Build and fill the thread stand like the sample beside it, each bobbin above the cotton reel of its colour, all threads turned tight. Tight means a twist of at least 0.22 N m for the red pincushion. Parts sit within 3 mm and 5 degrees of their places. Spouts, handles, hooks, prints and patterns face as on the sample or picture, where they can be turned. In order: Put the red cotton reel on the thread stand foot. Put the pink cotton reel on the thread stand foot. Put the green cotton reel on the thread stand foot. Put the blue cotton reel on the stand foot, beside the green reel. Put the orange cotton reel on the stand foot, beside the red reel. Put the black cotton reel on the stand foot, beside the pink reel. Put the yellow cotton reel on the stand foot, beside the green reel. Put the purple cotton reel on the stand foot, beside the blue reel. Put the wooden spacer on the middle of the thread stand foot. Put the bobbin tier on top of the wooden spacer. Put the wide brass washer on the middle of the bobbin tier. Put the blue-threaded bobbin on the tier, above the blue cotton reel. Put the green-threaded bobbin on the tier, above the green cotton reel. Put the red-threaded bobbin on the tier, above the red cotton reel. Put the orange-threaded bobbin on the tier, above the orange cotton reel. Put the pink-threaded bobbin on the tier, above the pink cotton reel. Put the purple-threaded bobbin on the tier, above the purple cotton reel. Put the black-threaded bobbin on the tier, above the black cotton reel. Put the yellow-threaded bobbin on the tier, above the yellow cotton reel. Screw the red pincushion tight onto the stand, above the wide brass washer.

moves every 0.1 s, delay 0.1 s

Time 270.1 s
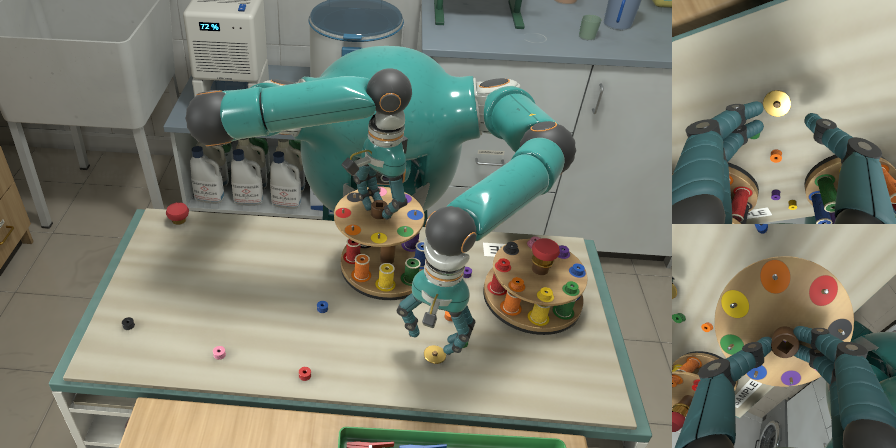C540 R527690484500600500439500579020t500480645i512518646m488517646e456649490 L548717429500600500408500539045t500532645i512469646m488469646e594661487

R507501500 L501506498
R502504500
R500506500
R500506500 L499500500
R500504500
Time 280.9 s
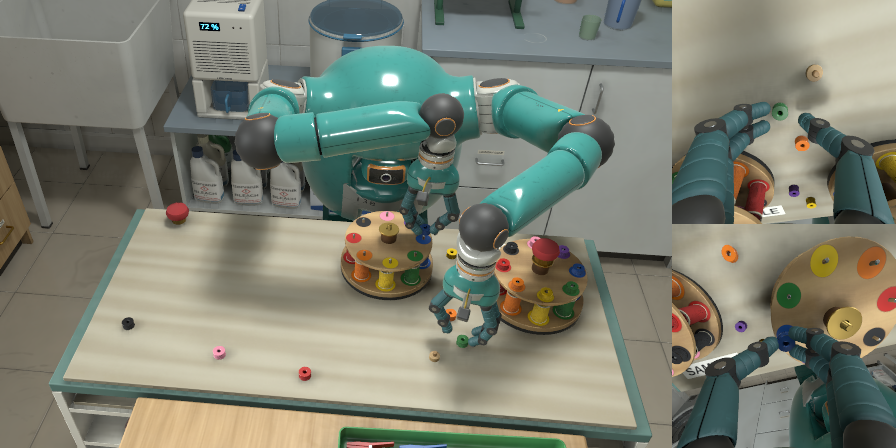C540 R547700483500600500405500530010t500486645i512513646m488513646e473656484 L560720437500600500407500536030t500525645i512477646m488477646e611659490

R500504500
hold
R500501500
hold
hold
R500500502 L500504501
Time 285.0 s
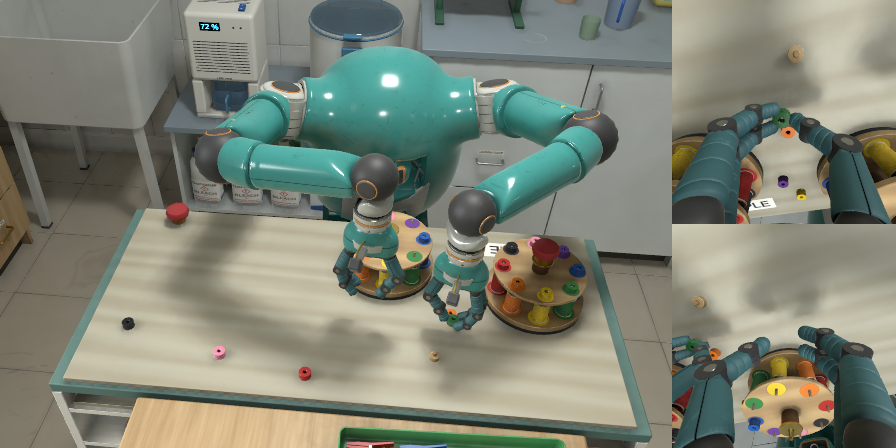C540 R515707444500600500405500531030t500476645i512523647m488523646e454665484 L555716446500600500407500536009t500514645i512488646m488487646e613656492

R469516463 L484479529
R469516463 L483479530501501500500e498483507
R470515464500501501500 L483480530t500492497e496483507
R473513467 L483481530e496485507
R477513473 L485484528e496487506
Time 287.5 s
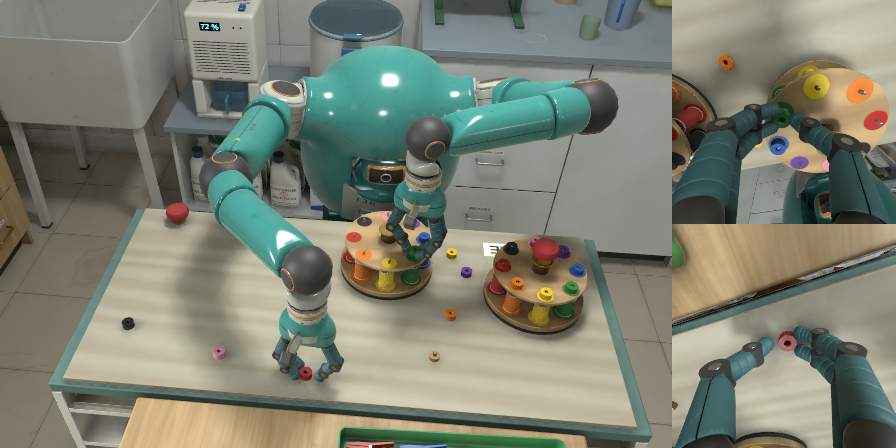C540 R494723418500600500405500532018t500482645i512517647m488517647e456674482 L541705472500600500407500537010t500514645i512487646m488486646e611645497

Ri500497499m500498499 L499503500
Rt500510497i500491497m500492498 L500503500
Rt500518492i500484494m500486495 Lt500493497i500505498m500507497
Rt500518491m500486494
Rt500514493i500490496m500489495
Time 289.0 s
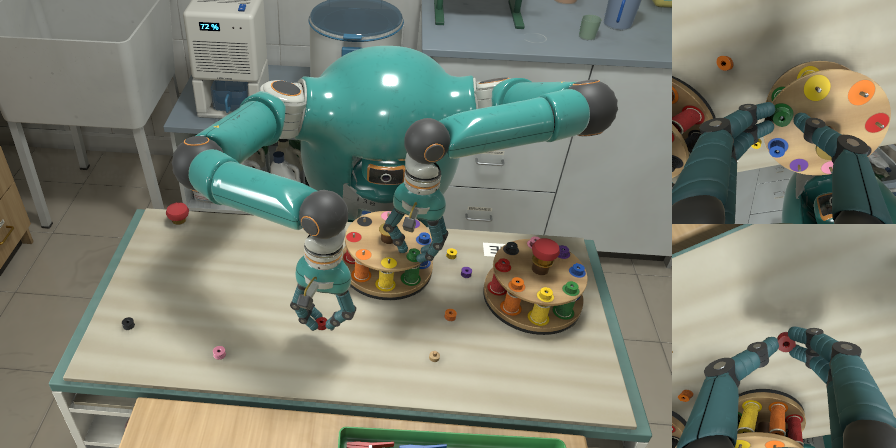C540 R501712443500600499405500532009t500486644i512512646m488513646e442668487 L541704471500600500407500537024t500521645i512480646m488480646e611645497

R516481550e491486508 L503489497t500503500i500497500m500497500
R516481550e494483508 L506491492
R516482551 L512496484
R516483550 L518503477
R515485547 L522517472e511510498
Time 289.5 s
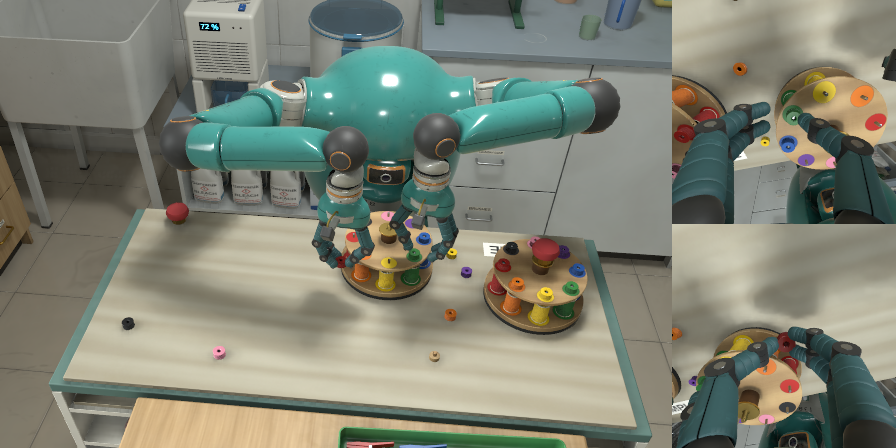C540 R509703471500600499405500532009t500486644i512512646m488513646e439661491 L546701465500600500407500537030t500524645i512477646m488477646e613646497

R513489541 L523528470
R510492530 L520532473499500500500
R506497518 L516532479
R503502509 L511524486
R502505503 L506515492
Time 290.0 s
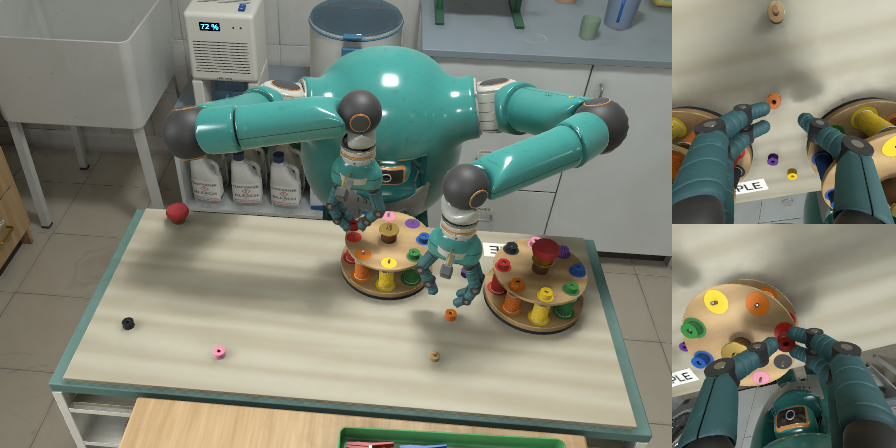C540 R513700485500600500405500532009t500486644i512512646m488513646e441657492 L556717453500600500407500537030t500524645i512477646m488477646e617654494

R501506500 L502509497
R500504500 L501508499
R500502500
hold
hold
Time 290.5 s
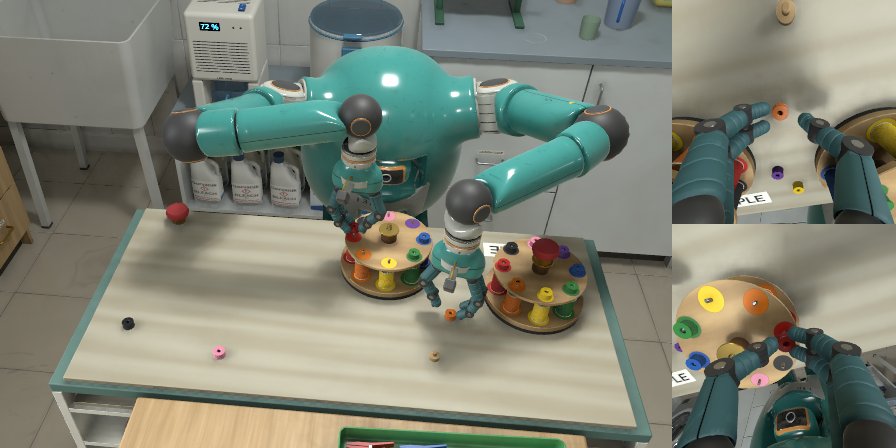C540 R514702485500600500405500532009t500486644i512512646m488513646e441658491 L557720452500600500407500537030t500524645i512477646m488477646e618656494

R500501499 L500504500
R500503498 L500508500t500498500i500502500m500502500
R500505498 L500509500t500497499
R499505499 L500508500t500497500m500502500
R499505500 L500506500t500496500i500504500m500504500
R500504501 Lt500496501i500508501
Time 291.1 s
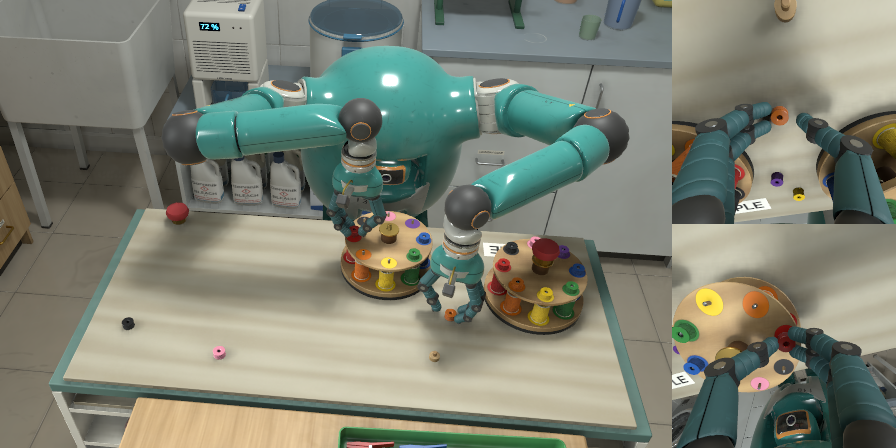C540 R513704485500600500405500532009t500486644i512512646m488513646e440659491 L557724452500600500407500537025t500522645i512479646m488479646e618658493

R500504501 L500501500t500496500i500504500m500504500
L500502500t500496500i500504500m500504500
R500501500 Lt500495500i500504500m500504500
Lm500504500
Lt500497499i500502499m500502499
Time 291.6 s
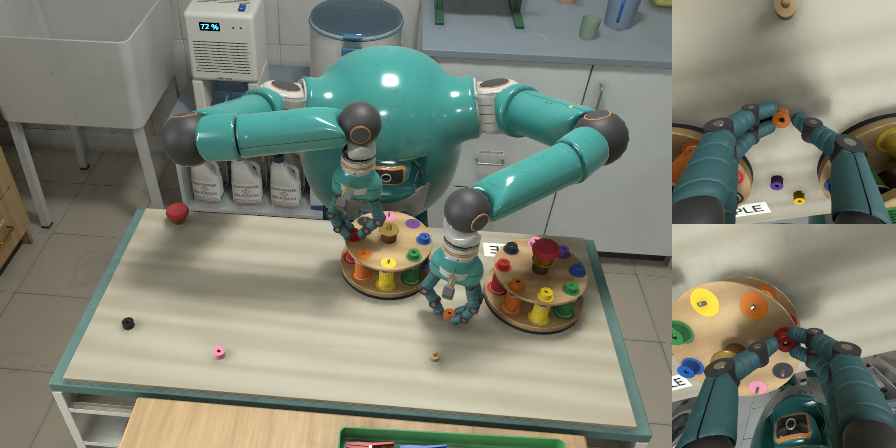C540 R513705485500600500405500532009t500486644i512512646m488513646e440660491 L557724452500600500407500537014t500516646i512486647m488484646e618658493

Lt500491496i500506497m500506498
Lt500486494i500509496m500509496
Lt500488495m500509497
Rt500508497i500495498m500493497 Li500509497m500510497
Rt500503499i500498499m500497499
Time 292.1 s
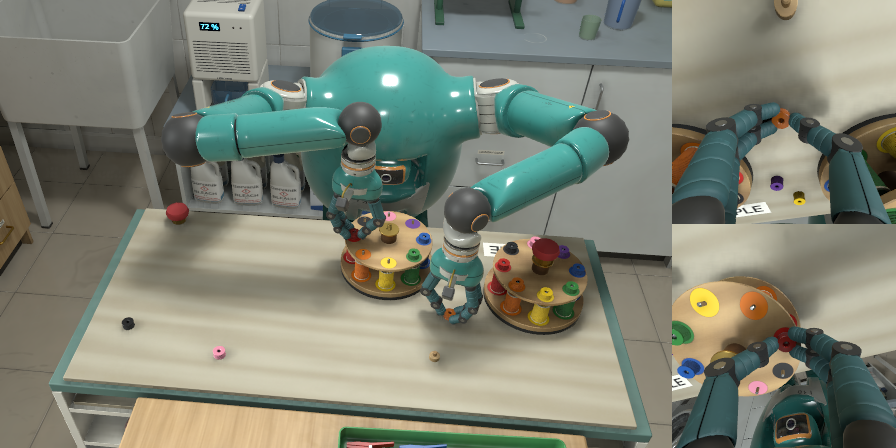C540 R513705485500600500405500532009t500486644i512512646m488513646e440660491 L557724452500600500407500537009t500513644i512488646m488486646e618658493

R500499500t500499500i500501500m500501500 Lm500509497
Rt500498500i500502500m500502500 Li500508498
Rt500497500i500503500m500503500 L500499500
R500499500t500496500i500504500m500504500 L499496500t500491496i500507497m500508497
R500498500t500494500i500507500m500506500 L498492501i500507497
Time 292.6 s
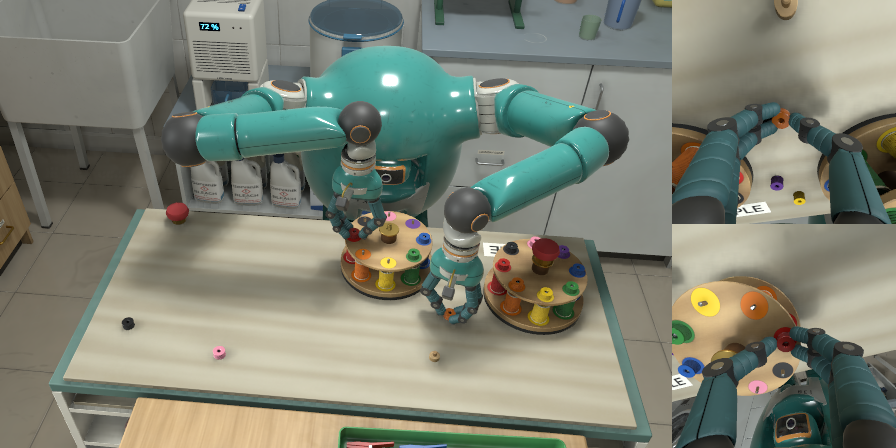C540 R513705485500600500405500532015t500483645i512515646m488516646e440660491 L557724452500600500407500537009t500513644i512488646m488486646e618658493

R500494500 L495486503500501500500t500492497i500506497
R499491499t500496501i500505501m500505501 L491481505500503500500
R496493496t500497501i500504501 L486476508500505500500e491486503
R491498491m500502500 L482472510500506500500i500506498
R482503483 L478471512500507500500m500507497
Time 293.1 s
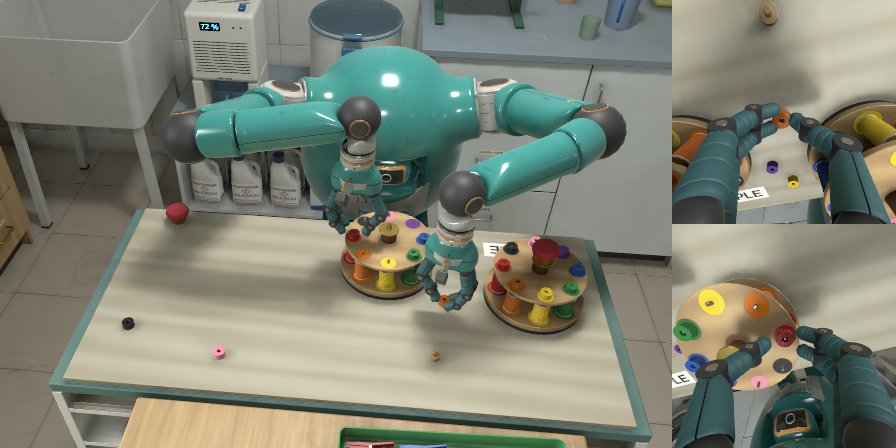C540 R512702484500600500405500532029t500476646i512523647m488523647e439659492 L552714454500600500409500542009t500514645i512488646m488486646e614652494

R474506475m500501500e481505509 L475473514500508500500
R468508468 L472475516500509500500
R464509465 L470480517501509500500
R462511464499501500500 L468486518500510500500
R463511464 L467490519500511500500
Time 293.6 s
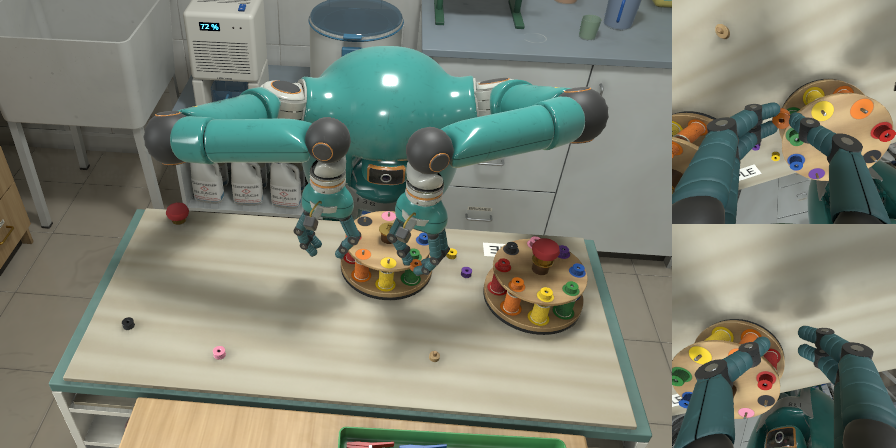C540 R496705468500600500405500532030t500476646i512523647m488523647e428664497 L537701462500600500417500556010t500514645i512488646m488486646e603646494

R463511465 L467495519500511500500e474494500
R463511465500500501500 L469499518500510500500e475496500
R464511464 L473500515500508500500e479497501
R463512464 L479501511501507501500
R463511464 L487502507501505501500
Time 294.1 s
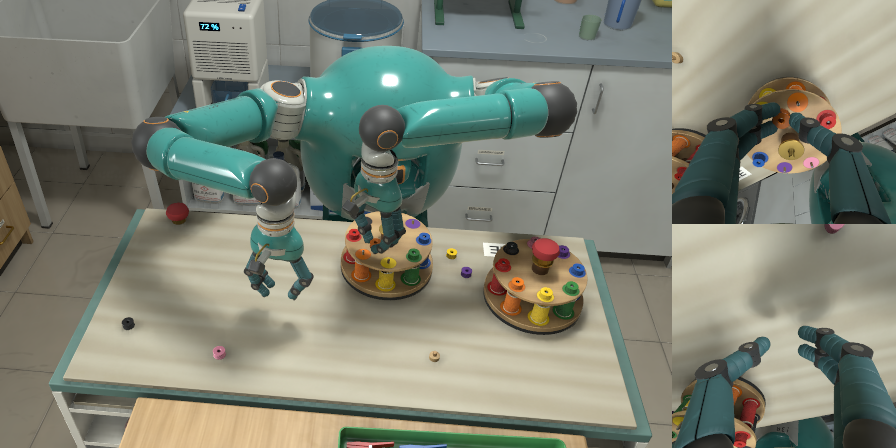C540 R476711448500600500406500533030t500476646i512523647m488523647e424669498 L520699472500600500429500570010t500514645i512488646m488486646e590645494

R464511465499501500500 L493503504
R468510468 L497505502500501500500
R472509472 L499507501
R481506480500500501500 L500506500
R488505488 L501504500
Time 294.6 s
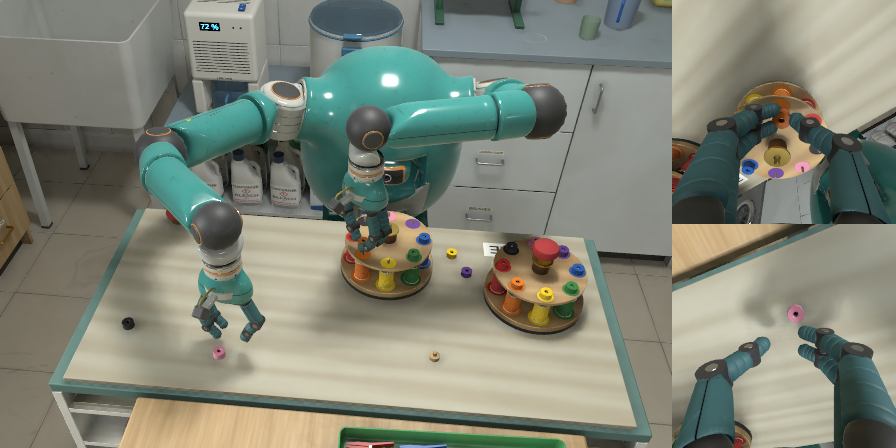C540 R459717430500600500406500534030t500476646i512523647m488523647e426672496 L517701473500600500432499573010t500514645i512488646m488486646e589646493

R495505494 L501502500
R499506498 L500501500
R500504500
hold
hold
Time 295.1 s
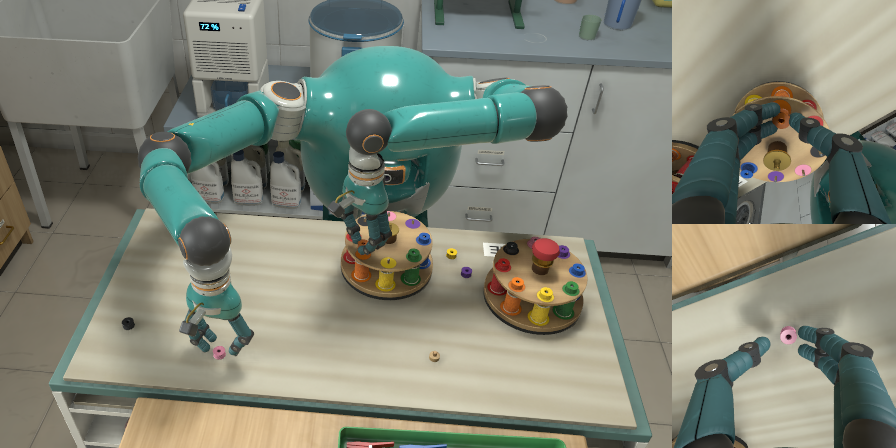C540 R457719428500600500406500534030t500476646i512523647m488523647e427673495 L517702473500600500432499573010t500514645i512488646m488486646e589646493

hold
R500504500 L500501499
R500508501t500501500i500499500m500499500 L500503498
R500509501t500504499i500497499m500497499 L500505499
R500508500t500504500i500496500m500496500 L500505500
R500505499t500505500i500495500m500495500 L501505500
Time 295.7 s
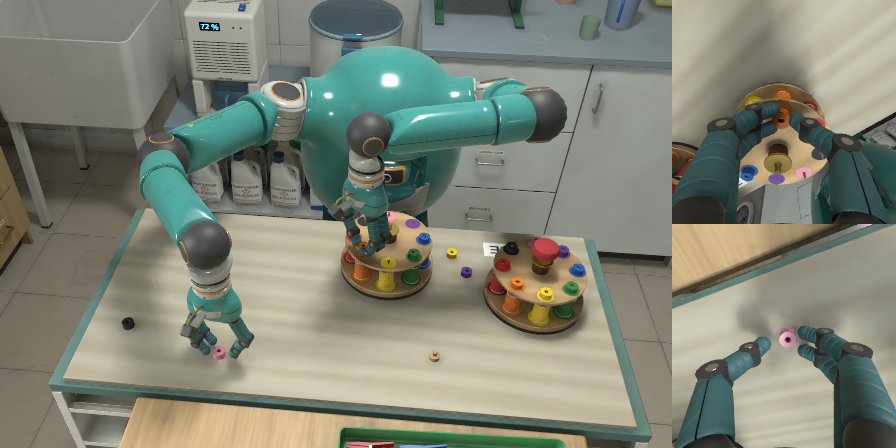C540 R457722428500600500406500534027t500478645i512522646m488522646e426675495 L517704473500600501432499573010t500514645i512488646m488486646e589647493

R500503500t500504500i500496500m500496500 L501504500499500500500
R500502500t500505500i500495500m500495500 L500503500
Rt500505500i500495500m500495500 L500502500
Rt500505500i500495500m500495500 L499502500
R499503501t500504498i500498499m500498499
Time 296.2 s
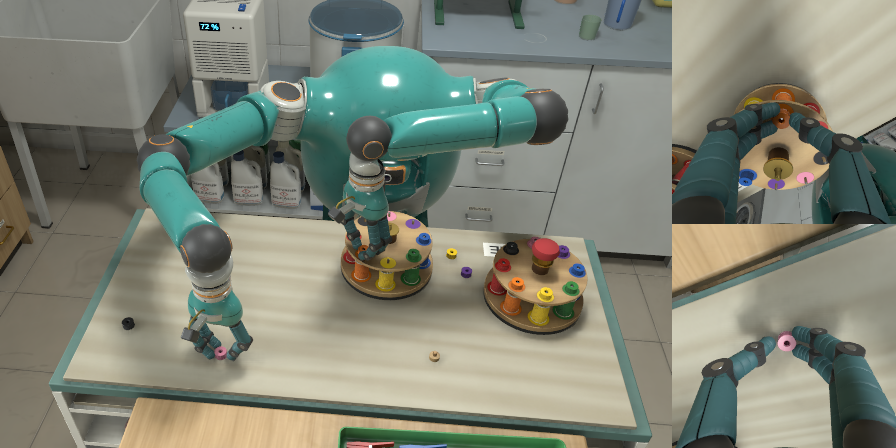C540 R457723428500600500406500534015t500483646i512515647m488515647e426675495 L518706473500600500432500573010t500514645i512488646m488486646e589647492

Rt500510496i500494498m500494498
Rt500514495i500491497m500491497
Rt500514495i500490497m500491497
Rm500491497
Rt500511496i500492497m500492497 Lt500493497i500505498m500506498
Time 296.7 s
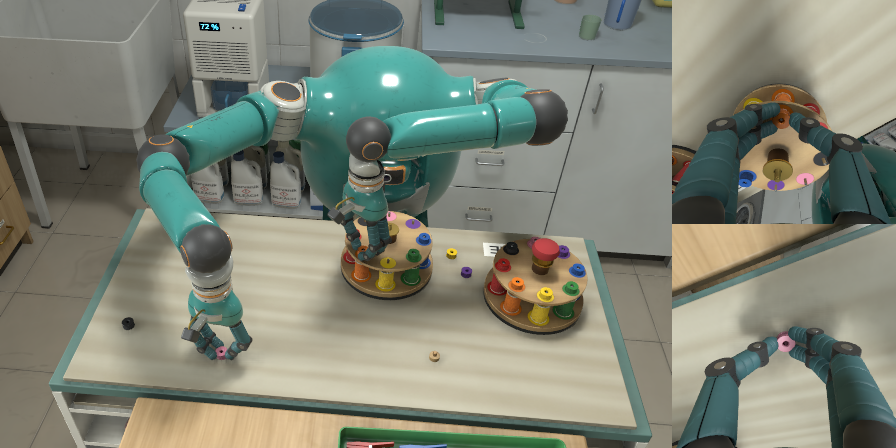C540 R457723428500600500406500534009t500486645i512513646m488512646e426675496 L517706473500600500432500573010t500514645i512488646m488486646e589647492

R500499502t500510496i500493497m500493497 L500499500t500498499i500502499m500502499
R503496504t500509496 Lt500501500i500499500m500499500
R509492509500500500500t500509497m500494498 L500499500t500502500i500498500m500498500
R515488514t500508497i500494498 Lt500503500i500497500m500497500
R521486520m500495498e496489506 L500499500t500504500i500496500m500496500
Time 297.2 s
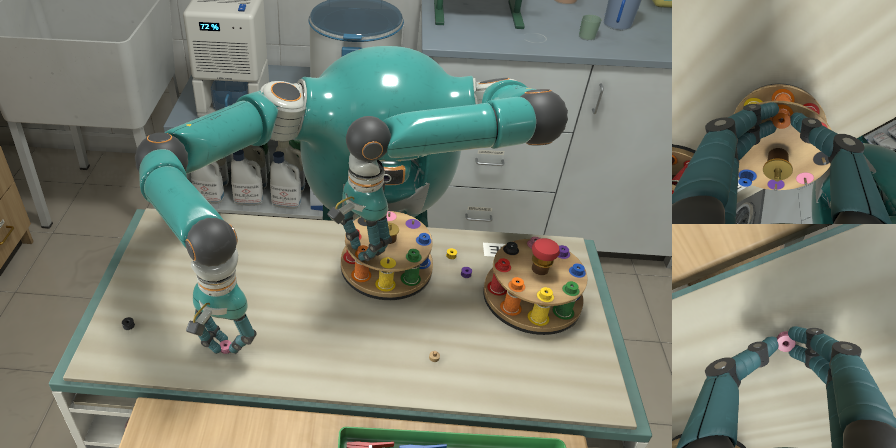C540 R461720432500600500406500534010t500486645i512513646m488513646e425674497 L517705473500600500432500573015t500516645i512486646m488483646e589647492

R526486524 L500498500t500506500i500493500m500494500
R529486527 L500494500m500496500
R530487528t500507497 L501490500t500505500i500495500m500497500
R530487528 L505490501500502500500i500496501m500498501
R531487529 L511491501500505500500
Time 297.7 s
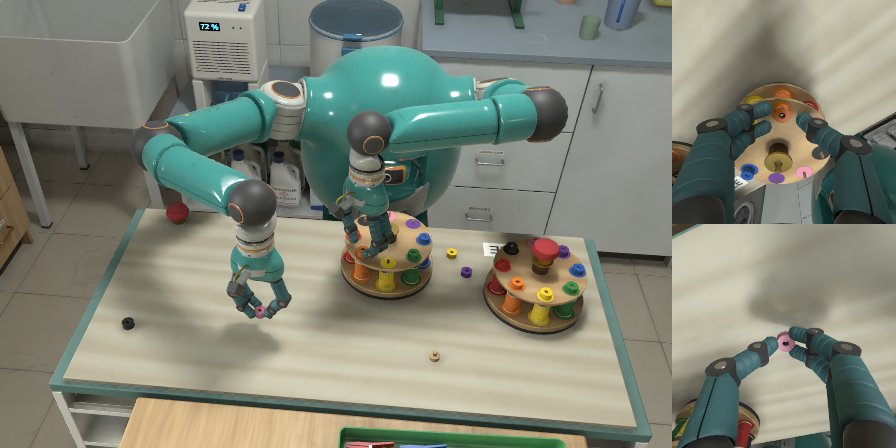C540 R476713447500600500406500534010t500486645i512513646m488513646e424669498 L518702473499600500433500574028t500523645i512478646m488478646e590646493

R531487528 L521489502500510500500
R531487528 L531486504500514500500m500499500
R531487528t500508497 L537486505500516499500
R531487529500500499500 L540489505500518499500e537497508
R530487529e513488495 L542496505500519500500
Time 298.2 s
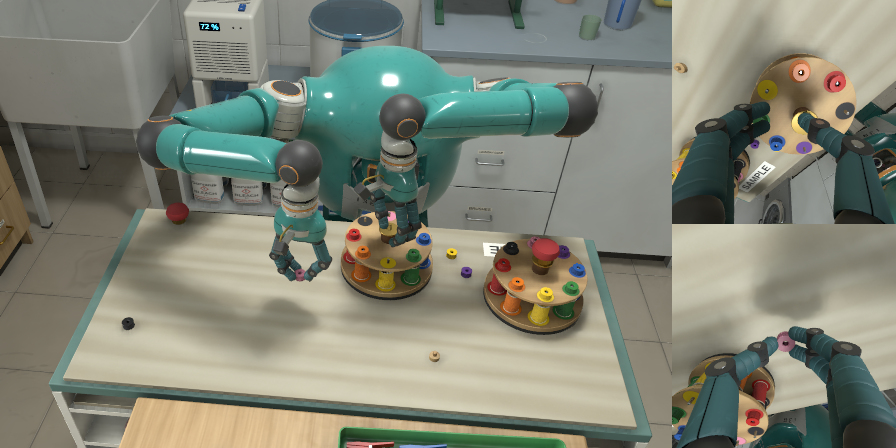C540 R494705464500600499406500534010t500486645i512513646m488513646e428665496 L537695476500600499457500590030t500524645i512477647m488476647e606644496

R530488528e516486494 L541504505500519500500
R531488528e517488493 L541512505501519499500
R531487528 L540518505501518499500
R530488528 L540527504500518500500
R530488529 L538533504500517500500
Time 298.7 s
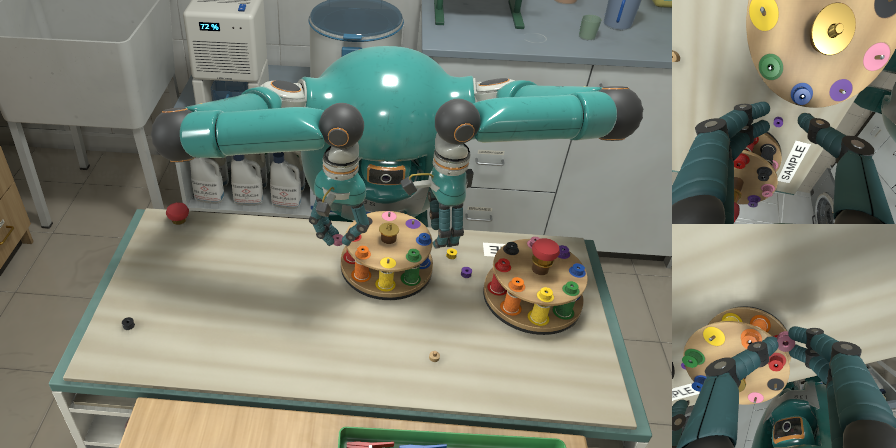C540 R509699479500600500406500534010t500486645i512513646m488513646e438658493 L557703478500600500488500599030t500524645i512477647m488476647e628652501

R531491529 L532534504500515500500
R531493529 L525531503500512500500e523514510
R530498528 L515523502500507500500
R528502527 L508515502500503500500
R524505523 L503511500
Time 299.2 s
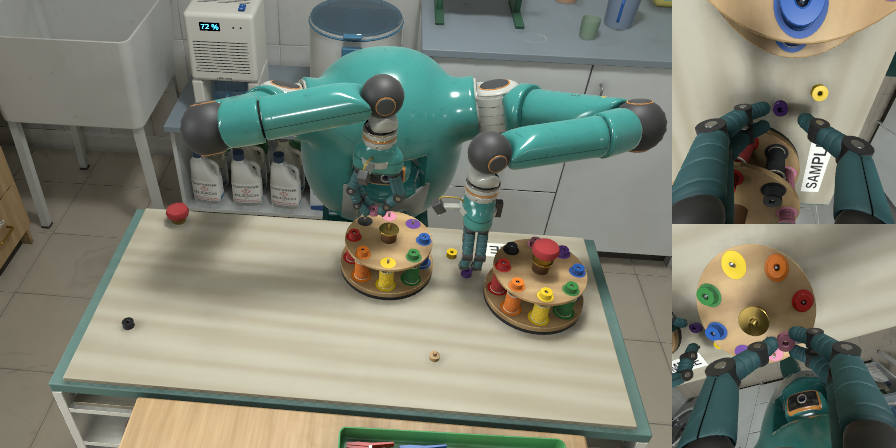C540 R526697495500600500406500534010t500486645i512513646m488513646e453653489 L569718480499600500507500600030t500524645i512477647m488476647e639659505

R518506517 L500508500
R512505511 L499505500
R506504506
R502505502
R501507500
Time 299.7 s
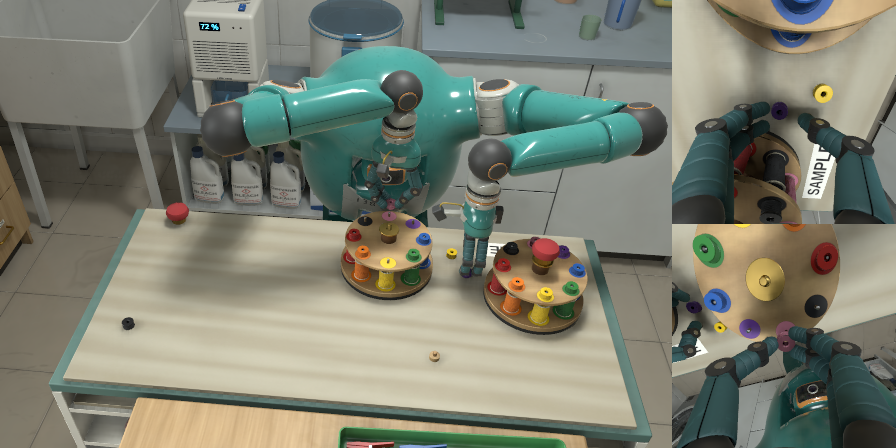C540 R531699500500600500406500534010t500486645i512513646m488513646e459652487 L569720480499600500507500600030t500524645i512477647m488476647e640660505

R500507500
R500505500
hold
hold
hold
R499502500 L500504500
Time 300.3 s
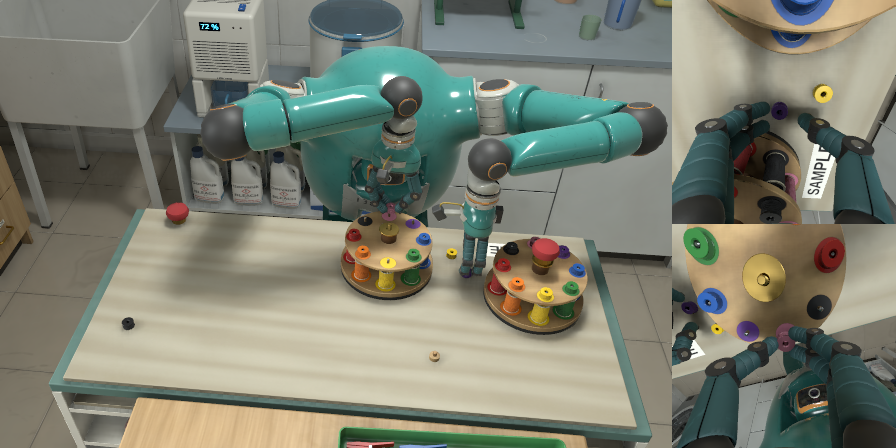C540 R531701500500600500406500534010t500486645i512513646m488513646e459653487 L569720480499600500507500600030t500524645i512477647m488476647e640660505

R499504500 L500508500500501499500i500501500
R499505500 L500509501t500497499i500504499m500503499
R499505501e499498501 L500508501500500500500t500498501i500504500m500504500
R500505501 L500505500t500496501i500505500m500505500
R501504500 L500502500t500493501i500505500m500504500
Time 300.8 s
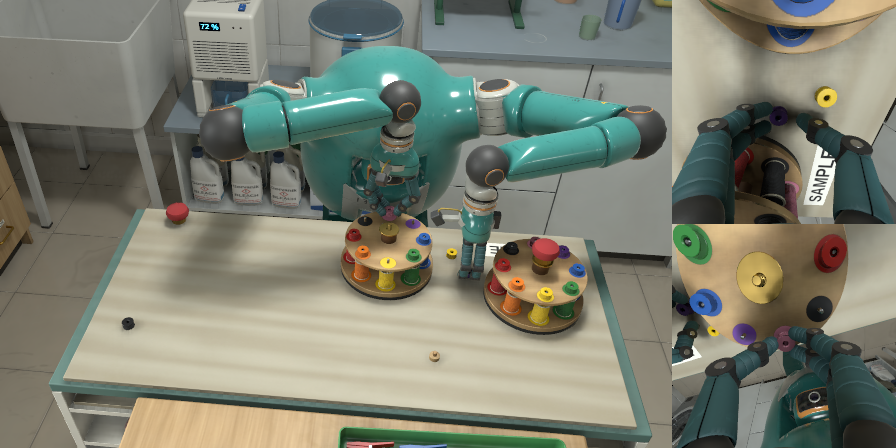C540 R531704501500600500406500534010t500486645i512513646m488513646e458653487 L569724480500600500507500600025t500522646i512480647m488480647e639662504

R500504500 L500502500t500495500i500505500m500505500
L500502500t500494500i500505500m500505500
R500501500 Li500504500m500505500
Lt500497499i500502499m500501499
Lt500492497i500505498m500504498
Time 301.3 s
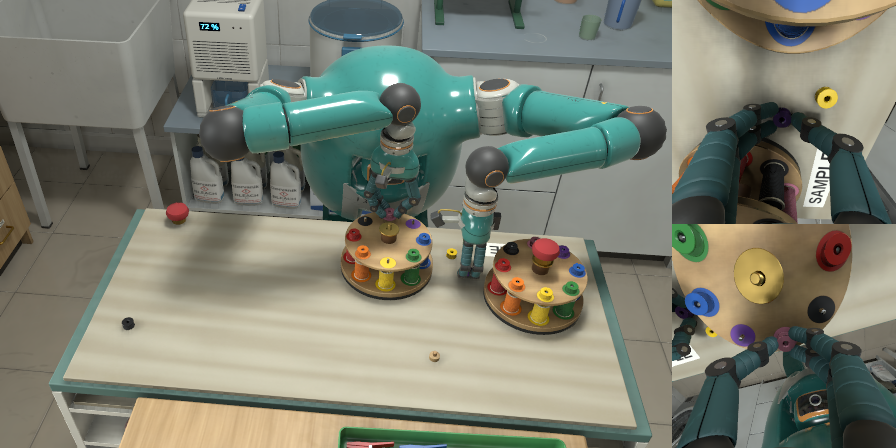C540 R531705501500600500406500534010t500486645i512513646m488513646e458654487 L569724481500600500507500600013t500516646i512486647m488485646e639662504

Lt500487495i500508497m500507497
Lt500489495
Lt500490496i500509497m500508498
Rt500505498i500495498m500496498 Lt500492497
Rt500502499i500498499m500499499
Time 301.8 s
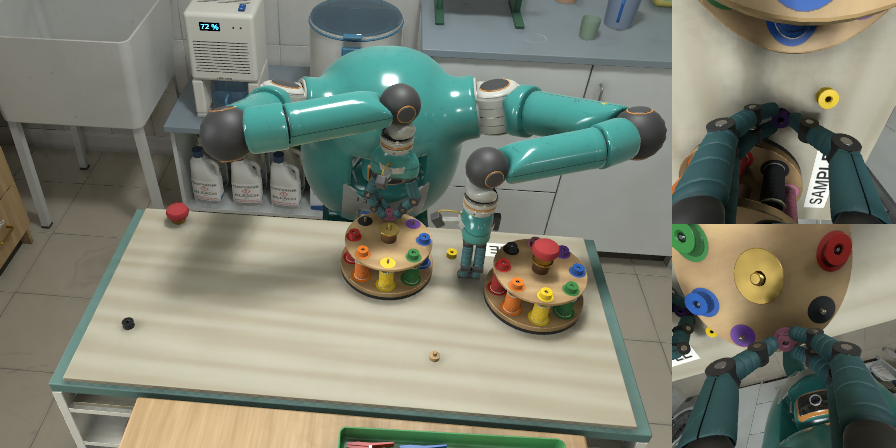C540 R531705501500600500406500534010t500486645i512513646m488513646e458654487 L569724480500600500507500600009t500513645i512487646m488486646e639662504

R500499500t500499500i500501500m500501500 Li500508497m500507498
Rt500498500i500502500m500502500 Lt500493497m500506498
Rt500497500i500503500m500503500 Li500507498
R500499500t500496500i500504500m500504500 Lt500494497i500506498m500505498
R500497499t500494500i500507500m500506500
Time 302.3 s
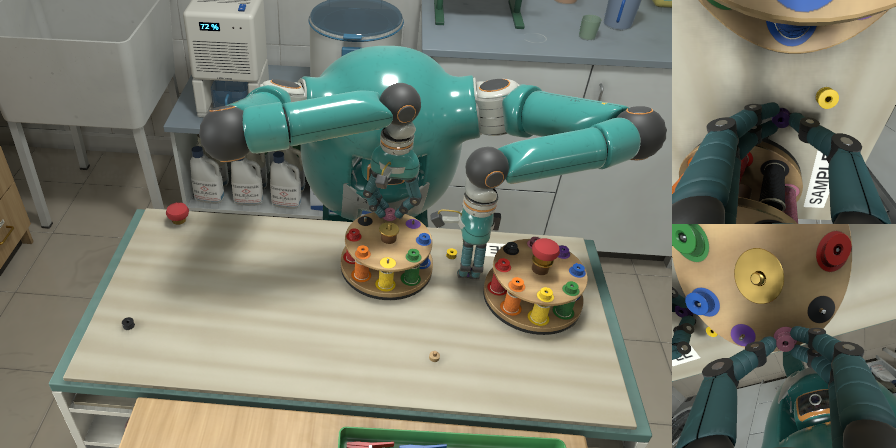C540 R531705501500600500406500534017t500482645i512516646m488516646e458654487 L569724480500600500507500600010t500514645i512487646m488486646e639662504

R500493499 L500497500t500494498
R499490500t500496500m500505501 L499492500t500493497
R496490499t500497500i500503500m500504501 L497486501500499500500t500492497i500507497
R491491496 L495481503500498500500m500505498
R481492491 L490476506500496500500
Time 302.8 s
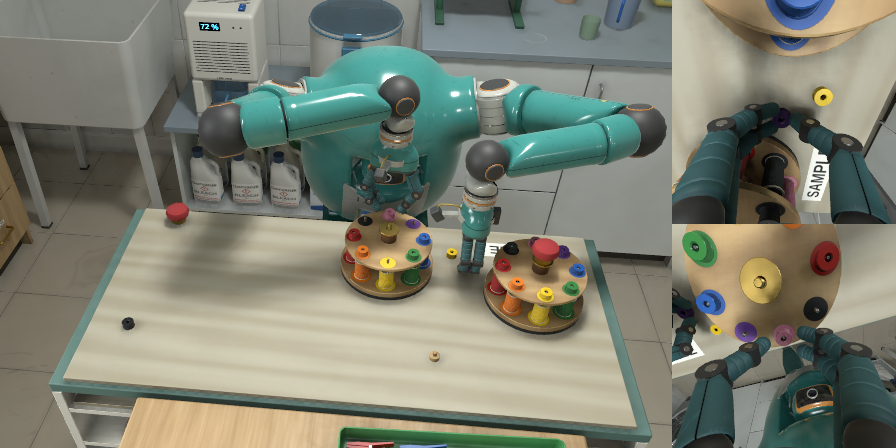C540 R529700500500600500406500534030t500476645i512523646m488523647e456652488 L568719481500600500506500600010t500514645i512487646m488486646e639660504

R470492486 L486472508500494500500m500506498
R459495481 L481471510501492500500e484480498
R452499478 L478472512501490500500e481480497
R450502476 L476476514500489499500e479483495
R451504476 L474481515500489500500e478484495
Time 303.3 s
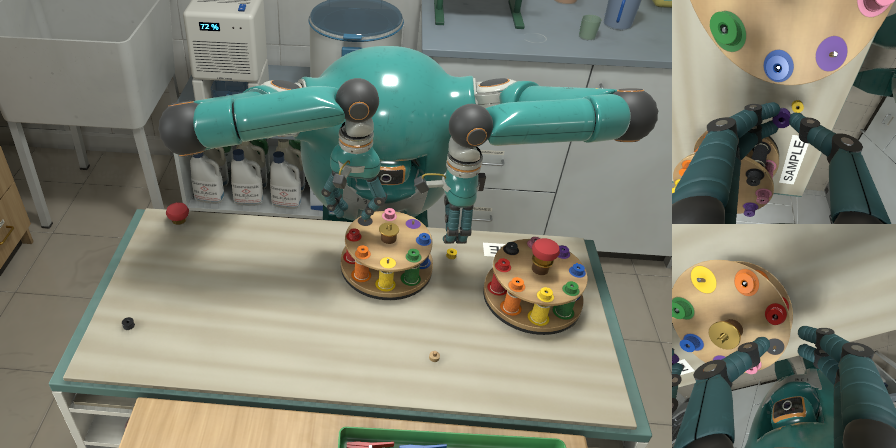C540 R507698489501600500406501534030t500475645i512523646m488523647e435657495 L557704487500600500489500599010t500514645i512487646m488486646e630651502

R451507476 L474486515500488500500
R451510477 L475491515500488500500
R451511477 L478496512500490500500
R451510477e473507526 L482499510501492500500
R452510477e477505525 L488500507501495501500
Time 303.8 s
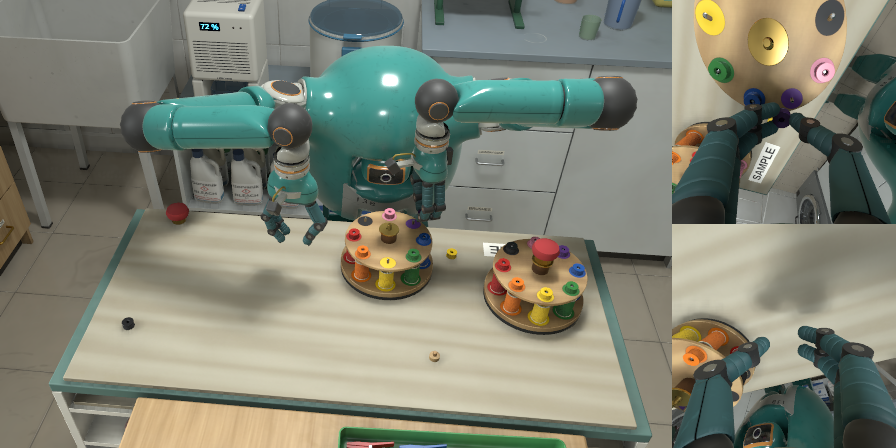C540 R480703476501600500406501534030t500475645i512523646m488523647e416663508 L544699494500600500470500595010t500514645i512487646m488486646e618645500

R452511477 L493501504500497501500
R452511477 L497504502
R451511477500499501500 L499507500
R451510477 L500506500
R451510476 L501504500
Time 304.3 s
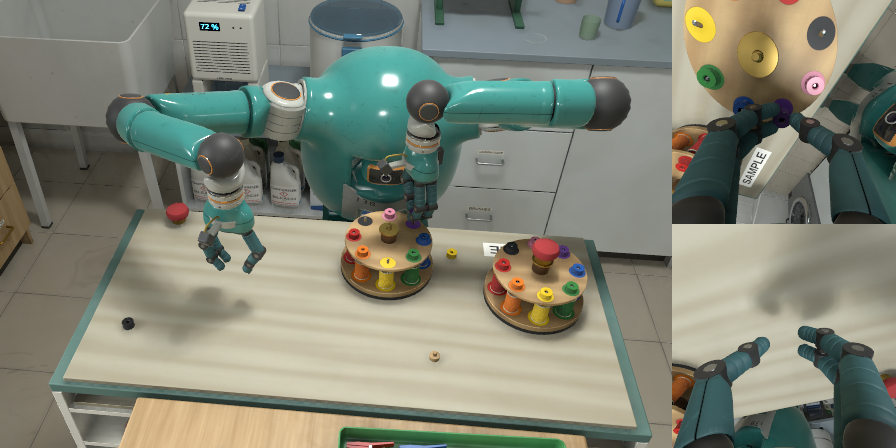C540 R454709463500600500406500533030t500475645i512523646m488523647e407667518 L542701495500600500467500595010t500514645i512487646m488486646e617645499

R451511476
R452511477 L500501500
R452511478e499501501
R452511478 L500500500
R456509479
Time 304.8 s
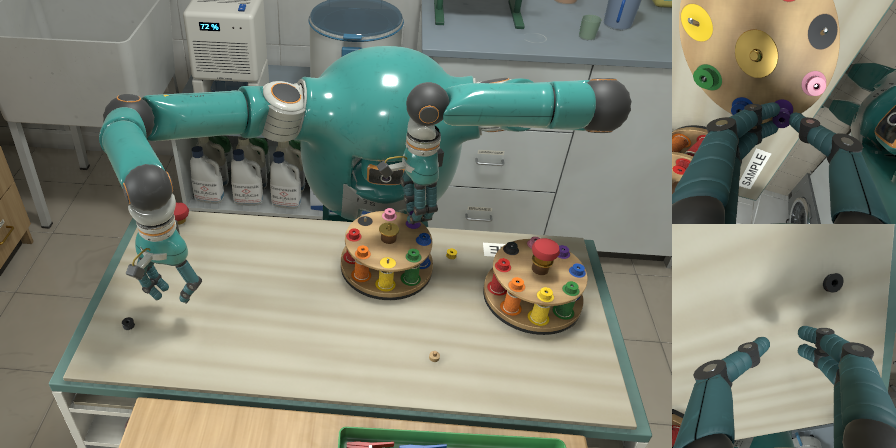C540 R427715450501600500406501533030t500475645i512523646m488523647e406669520 L543702495500600500468500595010t500514645i512487646m488486646e617645499

R463508482
R474506487
R485504492
R493505496
R498506499
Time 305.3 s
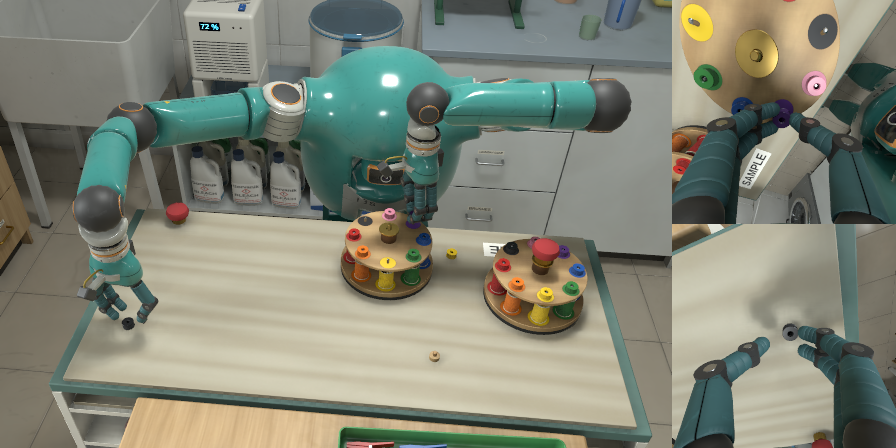C540 R414718443500600500406500533030t500475645i512523646m488523647e407671517 L543702495500600500468500595010t500514645i512487646m488486646e617645499

R500504500
hold
hold
R500504501 L500502500500500499500
R499508501m500499500 L499504500
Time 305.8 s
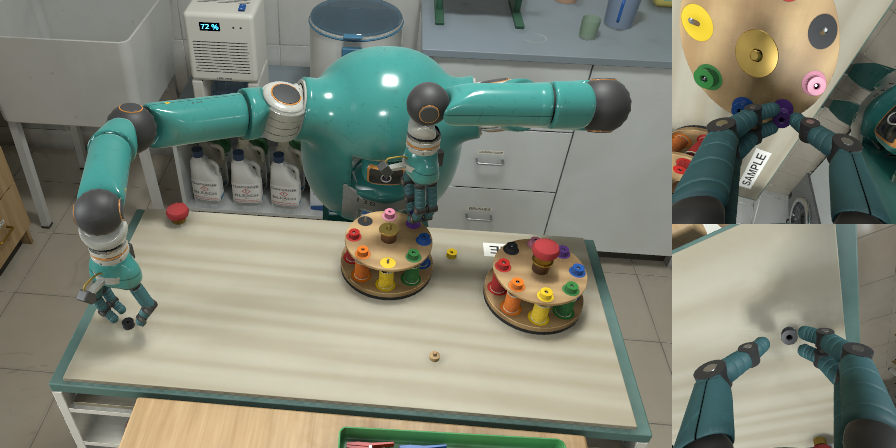C540 R414720443500600500406500533030t500475645i512523646m488523647e407672517 L543702495500600500468500595010t500514645i512487646m488486646e617645499

R499509500t500503499i500498499m500497499 L499505500
R500508500t500503500i500497500m500496500 L500505500
R501506500t500504500i500496500m500495500 L500505500
Rt500507501i500493501 L500504500
R500501500t500504500i500496500m500495500 L500504500
